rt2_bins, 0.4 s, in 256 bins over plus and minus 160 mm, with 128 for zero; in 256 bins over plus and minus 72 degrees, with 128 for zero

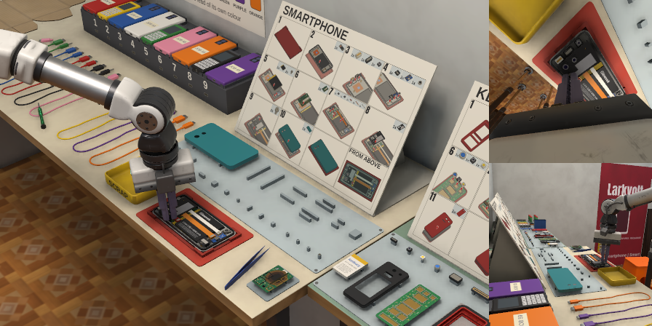R 663 -51 24, 3 -1 -100, 74 -67 3, 4. Camera -232 -897 949, 67 49 -56, 57 -82 -5

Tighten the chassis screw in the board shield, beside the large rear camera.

0 126 131 128 128 128 56 243
